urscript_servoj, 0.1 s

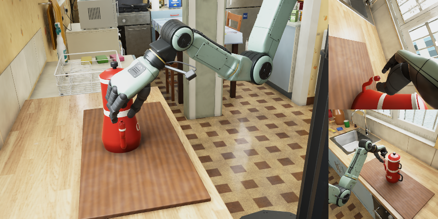R joints -45 20 103 -13 -76 -19, 567 406 164, 38 -19 -90, 58 81 7, 20, tips 19 29 148, 20 84 150, 8 52 89, -13 48 79. Torso joints 788. Camera 299 1202 538, 17 -90 -40, -98 -17 -4
servoj([-0.7818, 0.3408, 1.7893, -0.2321, -1.3346, -0.3385])
rq_move(210)
set_thumb([0.019, 0.029, 0.148])
set_index([0.020, 0.084, 0.150])
set_middle([0.008, 0.052, 0.089])
set_ring([-0.013, 0.048, 0.079])
set_torso([0.788])

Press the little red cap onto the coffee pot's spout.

servoj([-0.8242, 0.3553, 1.8769, -0.2589, -1.4452, -0.3305])
rq_move(187)
set_thumb([0.019, 0.022, 0.148])
set_index([0.019, 0.091, 0.150])
